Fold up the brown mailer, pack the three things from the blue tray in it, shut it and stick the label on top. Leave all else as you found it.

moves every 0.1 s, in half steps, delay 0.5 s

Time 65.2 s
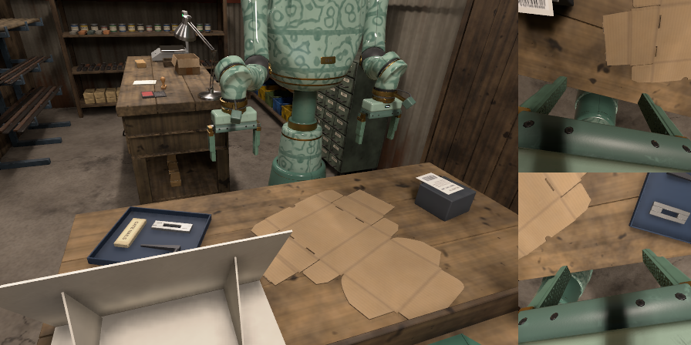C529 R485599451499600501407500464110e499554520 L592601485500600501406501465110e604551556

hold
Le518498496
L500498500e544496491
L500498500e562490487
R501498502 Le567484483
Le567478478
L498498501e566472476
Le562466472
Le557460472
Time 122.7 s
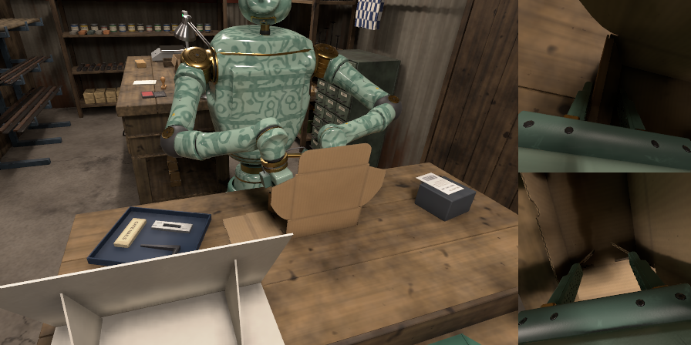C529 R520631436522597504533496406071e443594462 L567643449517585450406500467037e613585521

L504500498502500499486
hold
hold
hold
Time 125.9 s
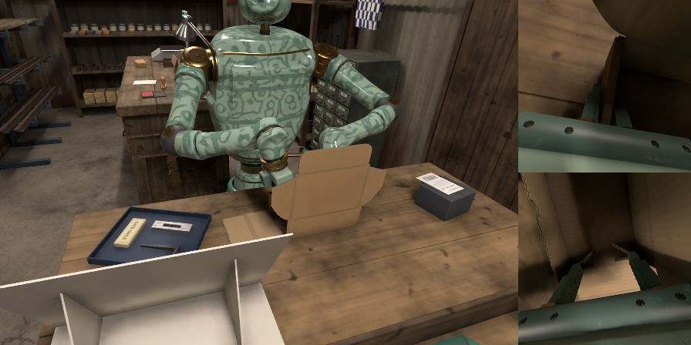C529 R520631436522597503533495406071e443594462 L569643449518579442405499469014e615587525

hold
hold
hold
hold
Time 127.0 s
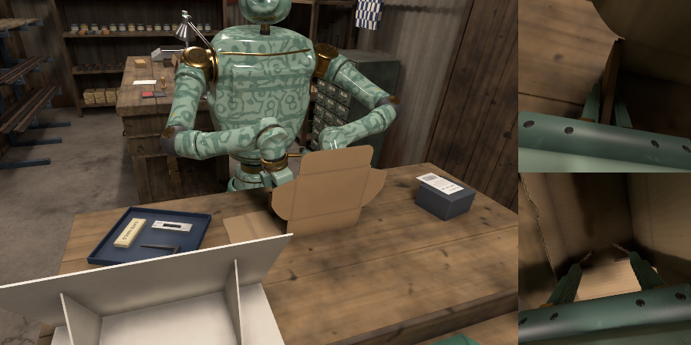C529 R520631436522597503533495406074e443594462 L570642448519579441405500469014e615586524

L500500500500500500497
hold
hold
L500500500500500500497
hold
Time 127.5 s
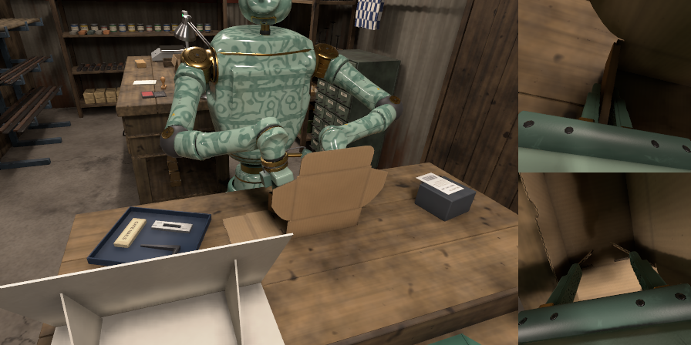C529 R520631436522597502533495406074e443594462 L570642448520579442405500468014e615586524

hold
hold
hold
L499502498
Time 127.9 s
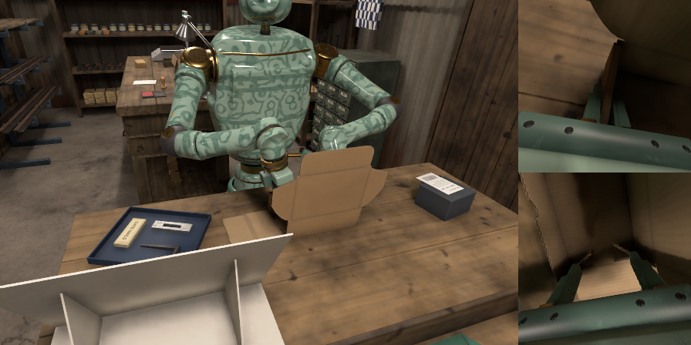C529 R520631436522597502533495406074e443594462 L570642448520579442405500468009e615586524

L499510498497500499504
L501518497
L501524497496500500497
L503526497
L503532497497500497500
L503538497
L503538497
hold
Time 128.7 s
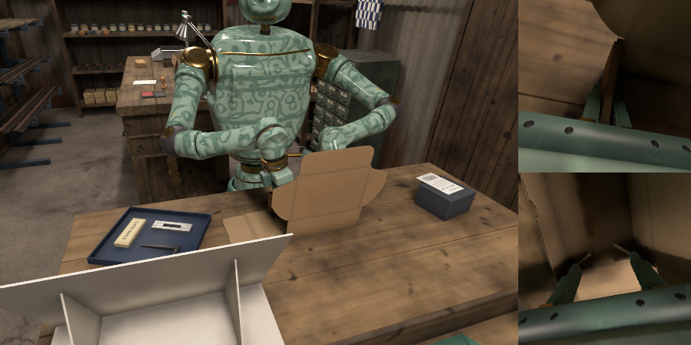C529 R520631436522597502533495406073e443594462 L570642448520578441405500468013e615587524

hold
R500520500 L503530497497498497496
L503524497495498498504
L502520495
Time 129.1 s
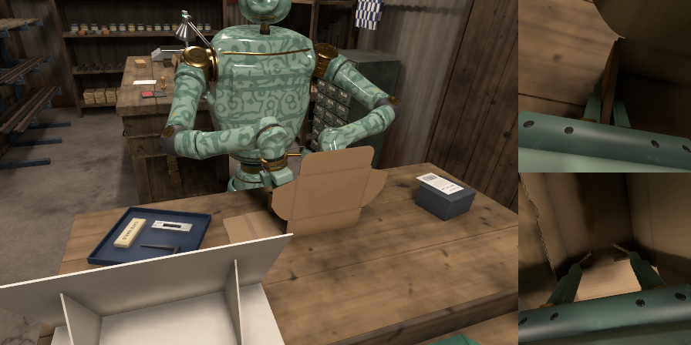C529 R520631436522597502533494406073e443594462 L570643448520578440405500468011e615587524

L502518495495500498504
L502514495
L502512495
L502510495
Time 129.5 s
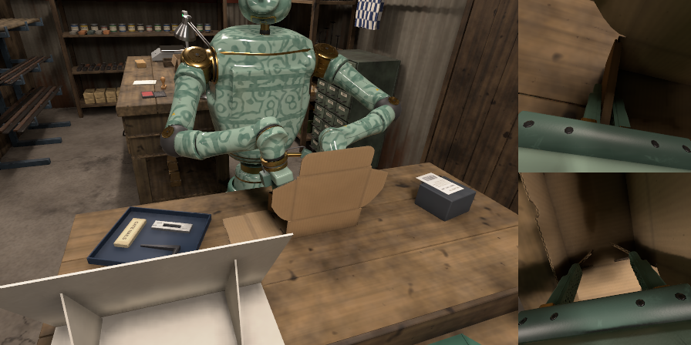C529 R520631436522597502533494406073e443594462 L570643448520578441405500468010e615587524

L502508495
hold
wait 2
R498518501501498502500 L500504496495500498510
R498518501504498505500 L500500496495500498504
